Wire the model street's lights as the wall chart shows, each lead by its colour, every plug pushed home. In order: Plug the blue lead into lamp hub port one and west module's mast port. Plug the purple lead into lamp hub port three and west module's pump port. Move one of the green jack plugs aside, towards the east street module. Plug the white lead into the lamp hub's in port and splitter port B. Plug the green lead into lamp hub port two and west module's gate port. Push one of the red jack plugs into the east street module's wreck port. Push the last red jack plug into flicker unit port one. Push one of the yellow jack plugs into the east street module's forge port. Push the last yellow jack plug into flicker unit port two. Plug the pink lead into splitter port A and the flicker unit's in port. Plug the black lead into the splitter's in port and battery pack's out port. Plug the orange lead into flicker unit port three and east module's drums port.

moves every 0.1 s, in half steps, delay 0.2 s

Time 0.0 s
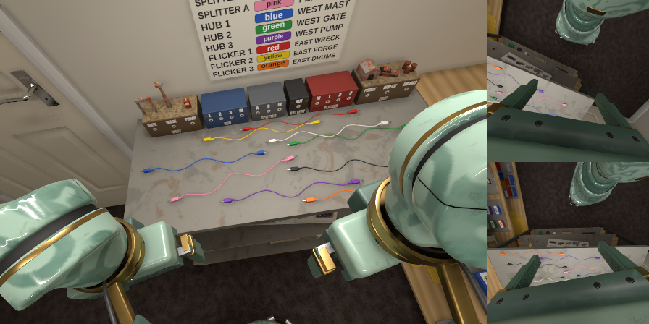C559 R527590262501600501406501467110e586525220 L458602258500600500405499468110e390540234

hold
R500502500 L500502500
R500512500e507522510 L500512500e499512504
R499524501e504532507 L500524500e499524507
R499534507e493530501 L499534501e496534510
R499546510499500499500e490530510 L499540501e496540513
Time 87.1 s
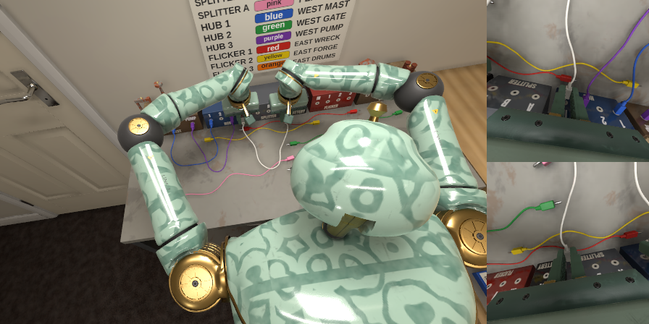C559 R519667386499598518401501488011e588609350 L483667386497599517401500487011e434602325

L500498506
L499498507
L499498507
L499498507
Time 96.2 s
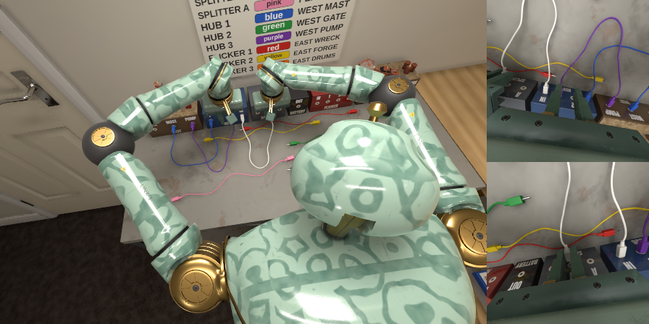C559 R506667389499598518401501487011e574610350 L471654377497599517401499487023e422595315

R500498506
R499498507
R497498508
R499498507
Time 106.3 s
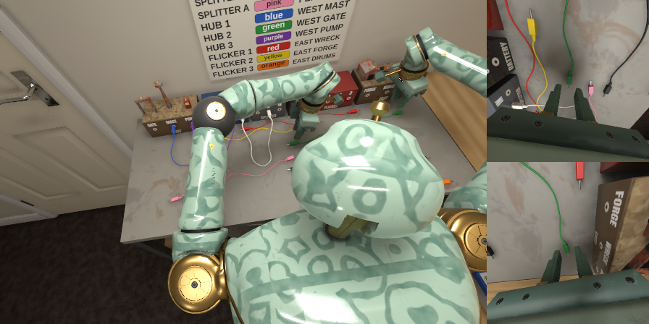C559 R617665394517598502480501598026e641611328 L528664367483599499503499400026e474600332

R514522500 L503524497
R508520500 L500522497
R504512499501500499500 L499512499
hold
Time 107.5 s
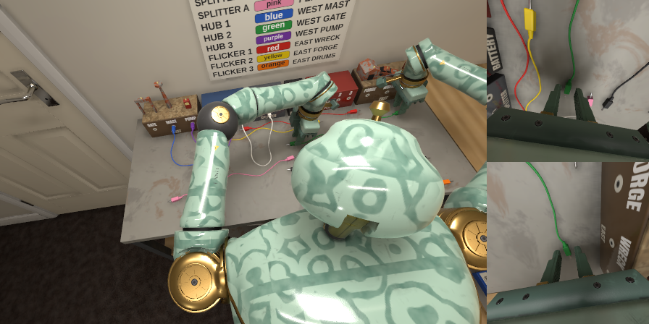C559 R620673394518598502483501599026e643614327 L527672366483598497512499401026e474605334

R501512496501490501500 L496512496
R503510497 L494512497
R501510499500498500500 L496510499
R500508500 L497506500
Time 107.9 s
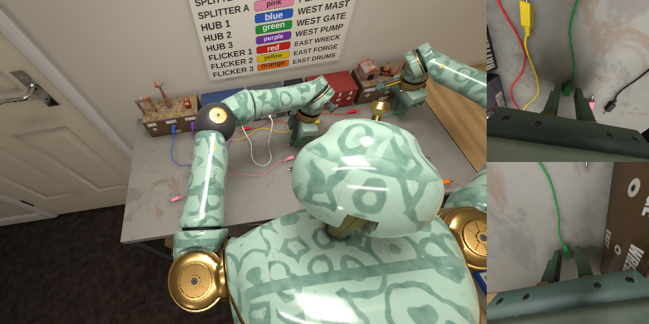C559 R620675393517599503477501597026e644615326 L527675366484599498513500401026e473606334

R501504499 L499504499
hold
hold
L500500500
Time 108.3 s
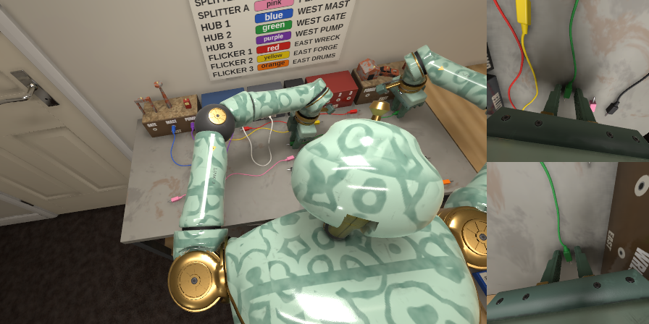C559 R621677393517599503476501597026e644616326 L526677366484599498513500401026e472607334

R500500500
hold
hold
R499498499500500500474 L499498499500500500474
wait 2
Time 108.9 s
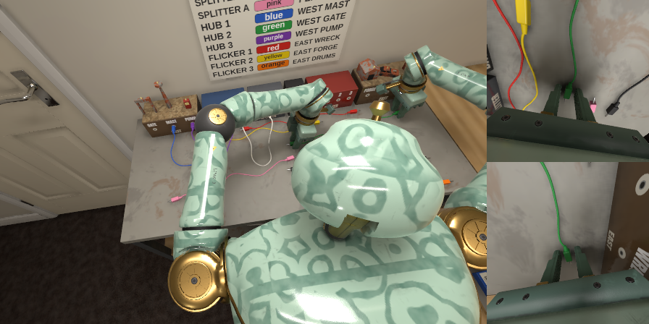C559 R621677393517599503476501597024e644616326 L526677366484599498513500401026e472608334

hold
hold
hold
R499482496 L500484497
R496466493 L499466496501502501500
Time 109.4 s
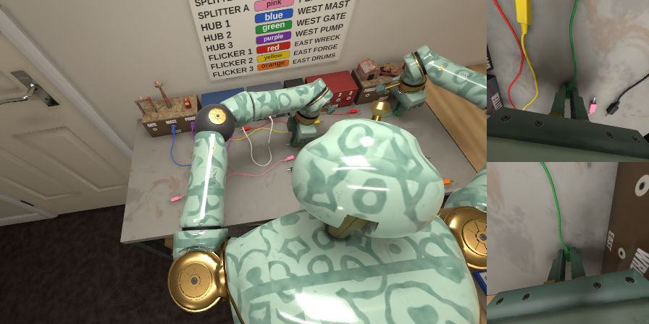C559 R621677393517599503476501597011e644616326 L526677366484599497513500401011e472608334

R489450489500494500500 L493450493501506501500
R479440487500488500500 L487442490500512500500
R469442488500480500500 L479442493499522499500
R462448487500474500500 L472448494499528501500
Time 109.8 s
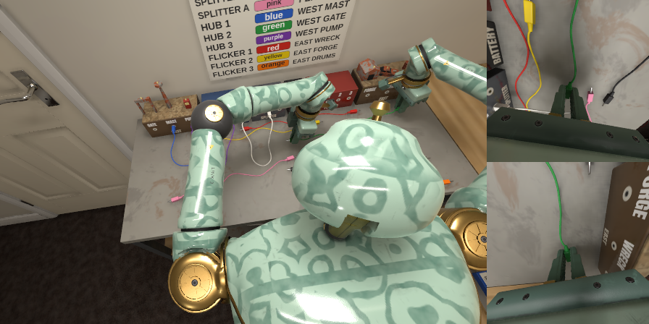C559 R619669392517599504473501596011e644614325 L525669365483599499509500400011e471603333

R458456488500472500500 L470456496499532501500
R456464490500470500500 L470464498500532500500
R453470490500470500500 L469470500500532500500
R452472488500470500500 L469472500499532501500
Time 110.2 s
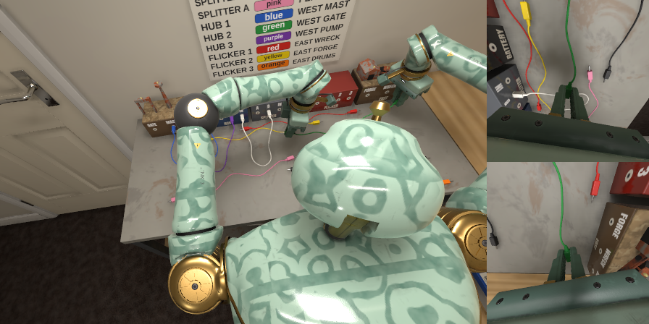C559 R610659390516598507455501589011e643608325 L519658364483599502487500401011e465595330

R452474488500470500500 L467474498499532501500
R451476490500470500500 L467476498500532500500
R448478490500470500500 L465478501500532500500
R448480490499470501500 L463480500500532500500
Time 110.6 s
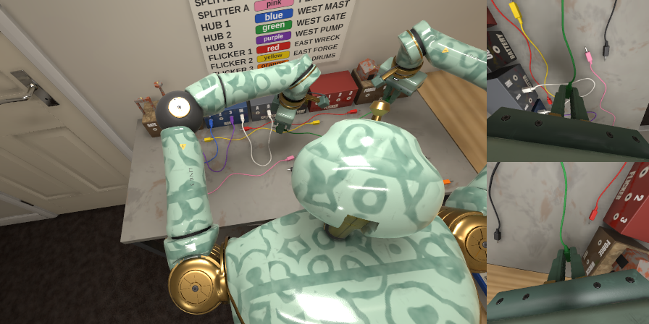C559 R599652387514598511433501575011e640604327 L512652364484599506461500408011e456589327

R446482491499470501500 L463482500500532500500
R446484491500470500500 L462482501500532500500
R441484491500470500500 L460484503499532501500
R436484490500470500500 L459486501499532501500
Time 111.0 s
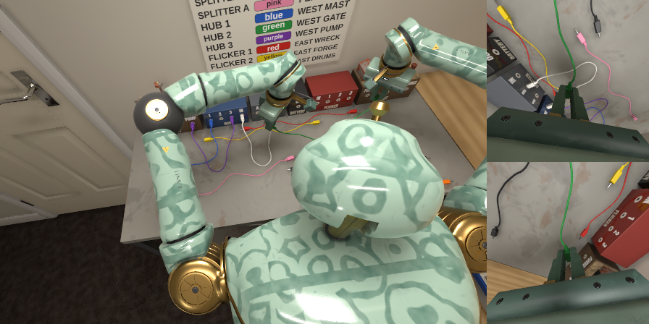C559 R587649385511598514418501557011e636601330 L503648364487599510439500421011e447587324

R436488490500470500500 L459486501500532500500
R436490490501470501500 L458488502500532500500
R432490488501470501500 L455490502499532501500
R429488488500470500500 L452488502500532500500
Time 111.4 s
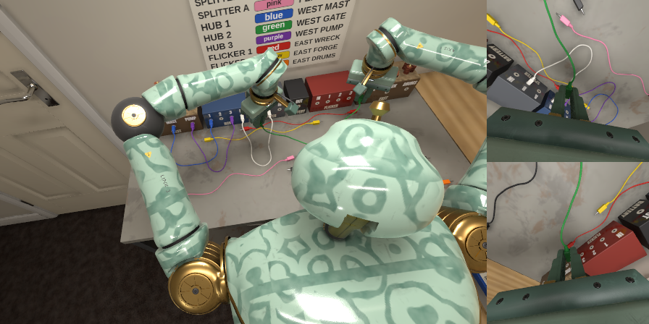C559 R574646384508598516408502540011e631599333 L495646365489599513423500436011e441586321

R424488488500470500500 L449488502500532500500
R419490487499470501500 L448492504500530500500
R418492488499472501500 L446494505499530501500
R418494488500474500500 L445494504500528503500
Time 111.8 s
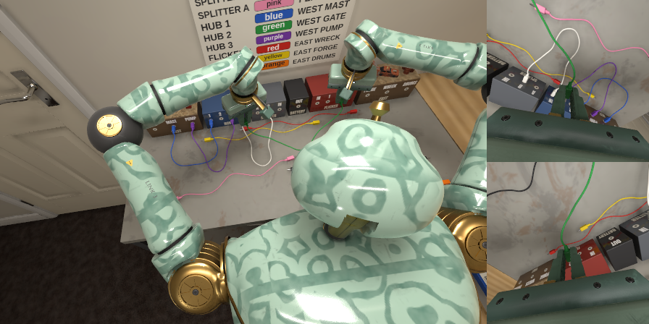C559 R558644381505598517402502518011e622596337 L485644366492599515410500456011e431586316

R419496489501476501500 L445494504501526501500
R419498489501478501500 L446496505500524500500
R419498489500480500500 L445498507500522500500
R419500489500482500500 L445498507500518500500
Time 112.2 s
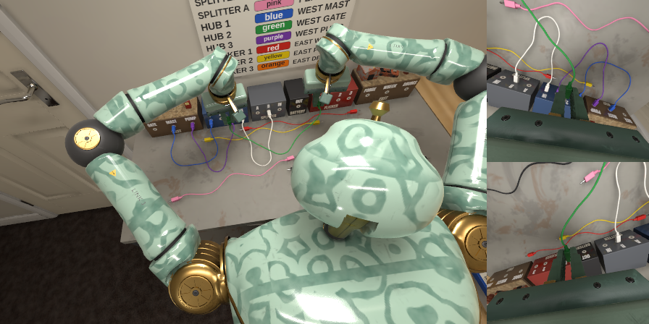C559 R538643378501598517400501496011e606594343 L471643367496599516402499479011e420588309

R428500490501488501500 L450500504500510500500
R441500494 L459500504500504500500
R459500495 L470498504
R473500496 L480498503
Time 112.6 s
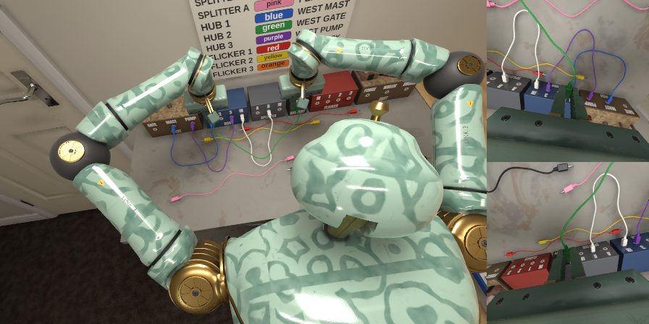C559 R522644377499598517401502488011e592594345 L460643369498599516401500488011e414590304

R486498497 L492500500
hold
hold
hold
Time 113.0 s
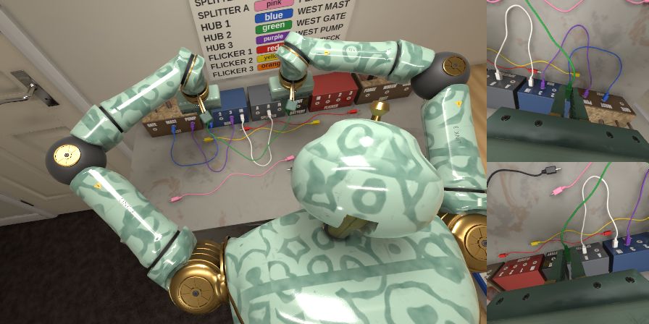C559 R518644376499598518401501488011e589594345 L458643369497599516401499488011e413590303

hold
B500501500
B500507500
L499498499 B500517500
B500529500
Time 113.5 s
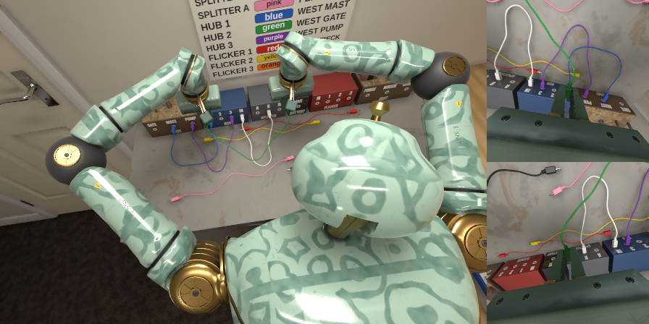C559 R518644376499598518401501488011e588594345 L457643369497599516401499488011e412590303

B500540500
B500549500
B500555500
B501558501
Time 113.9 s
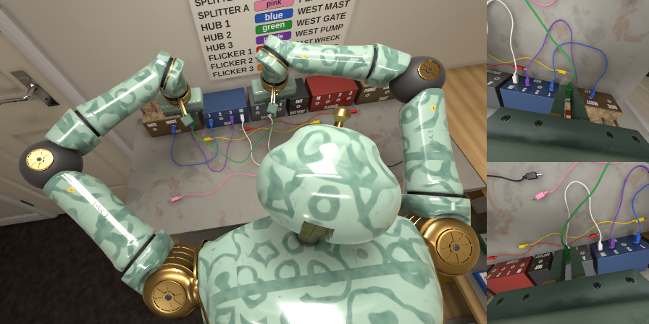C559 R504644374499598518401501488011e577594344 L443643367497599516401499488011e401590302

B501558501
B500555500
B500548500
B500540500
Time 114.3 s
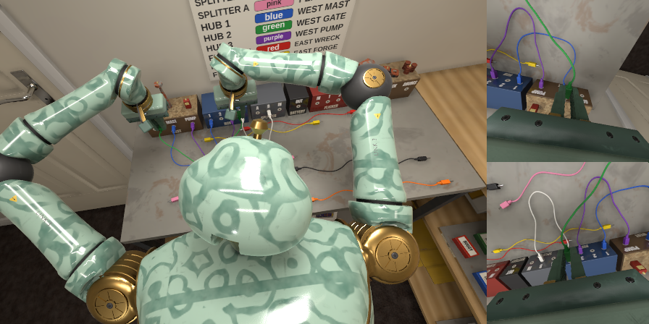C559 R476644371499598517401501488011e547594340 L415643364498599516401500487011e371590298

B500530500
B500518500
hold
hold
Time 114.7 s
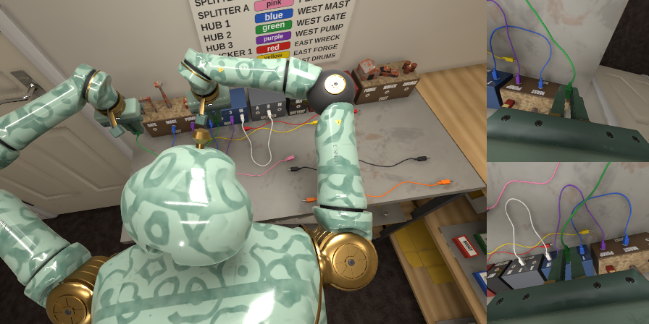C559 R462644369499598518401502488011e533594338 L401643362498599516401500487011e358590296

hold
hold
R500508503 L500508503
R504518510 L504518510
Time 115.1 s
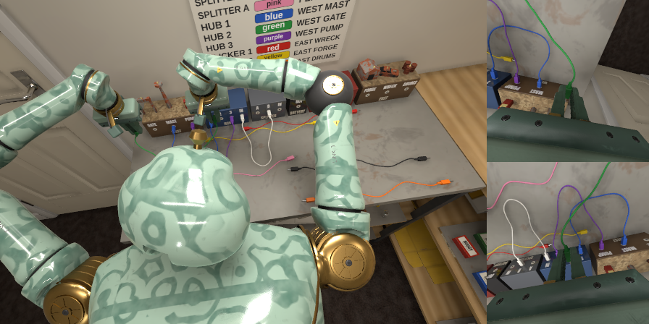C559 R463644369499598518401501488011e533594338 L402643362497599516401499487011e358590296

R506530517 L506530514
R504536518 L506538517
R506544517 L506544517
R506548517 L506550517
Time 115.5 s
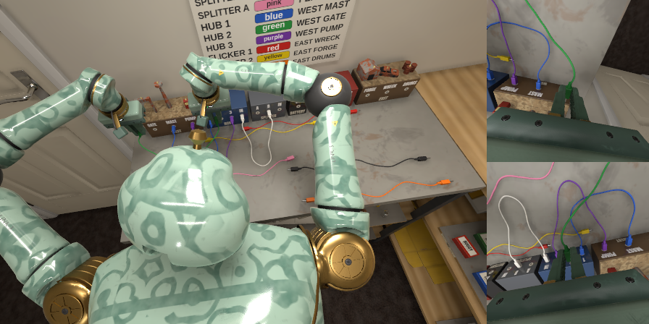C559 R463650372499598517401501488011e533598340 L402649365497599516401499487011e359593299

R504550516 L504552516
R501550513 L501550513
R500544511 L501542510
R501536510 L501534510
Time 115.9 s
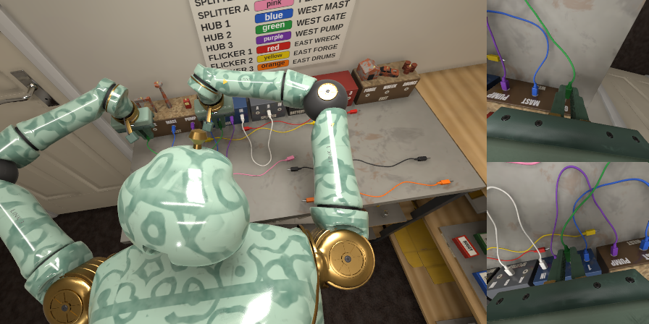C559 R464661376499598517401501488011e534604342 L403661369497599516401499487011e359599303

R500524508 L500524508
R499514507 L500516508
R499506504
L500500500
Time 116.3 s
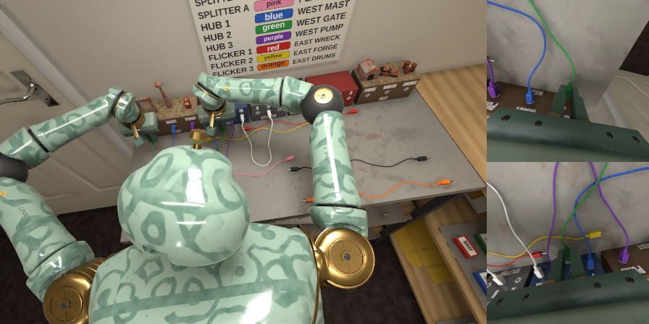C559 R464667378499598517401501488011e533608343 L403667371497599516401499487011e360602306

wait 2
R500500500 L500498500
R501500504499500501500 L500498503
R500500508 L499498507
R499498510 L499498510
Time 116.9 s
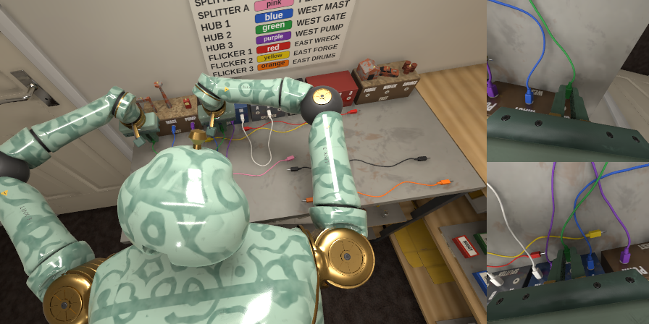C559 R464668379499598518401501488011e533608343 L403667371497599516401499487011e360602306

R499498510 L499498510
R499498510 L500498508
R499498510 L500498508
R499498507 L499498507
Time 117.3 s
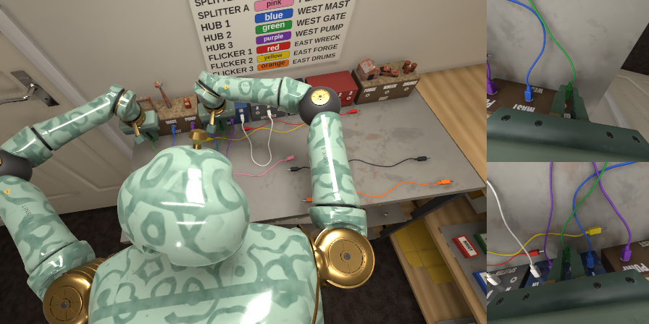C559 R464668381498599517401501487011e532608343 L403667373497599516401499487011e361602307

L499498504
R500500503 L499498504
R500500503 L500498503
R499498504 L500498503
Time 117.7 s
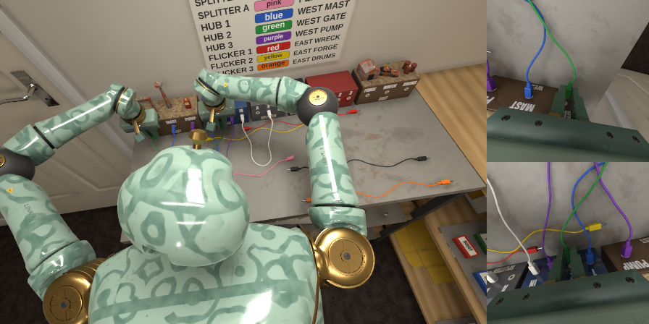C559 R463668383498599517401501488011e531609343 L403667375497599516401499487011e362602308

R499498504 L500498506
R500498506 L500498506
R500498506 L500498506
R500498506 L499498507
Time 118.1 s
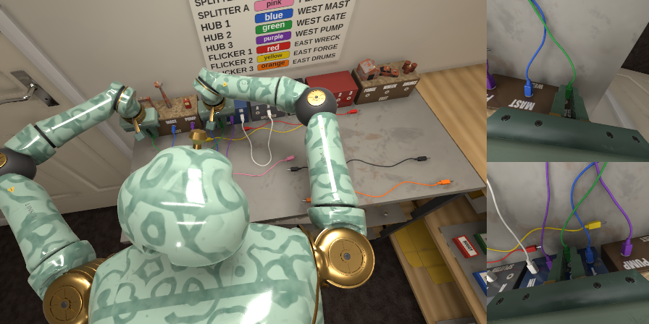C559 R463668384499599517401501488011e530609343 L402667376497599516401499487011e363602308

R500498508 L499498507
R499500510 L499498507
R500500508 L499498507
R500500506
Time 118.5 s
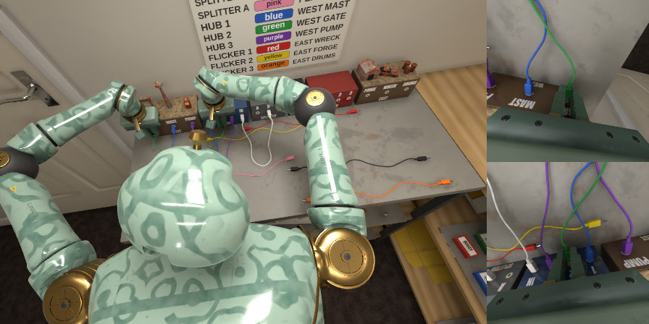C559 R463668385498599516401501487011e529609343 L402667377497599516401499488011e363603309

hold
hold
R500500506 L499498504
R500500508 L499498507
R499500510 L499498507
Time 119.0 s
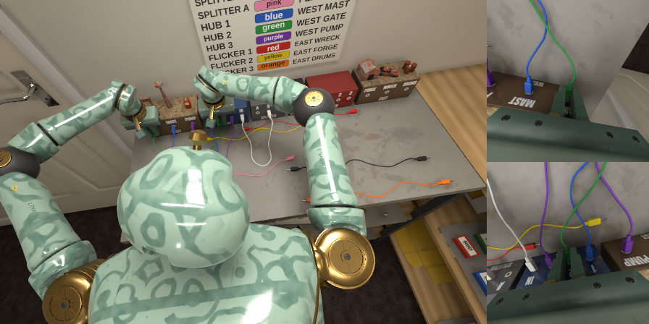C559 R463668386499599516401501488011e529609343 L402667378497599516401499487011e364603309

L499498507
R499500510 L499498510
hold
R499500510
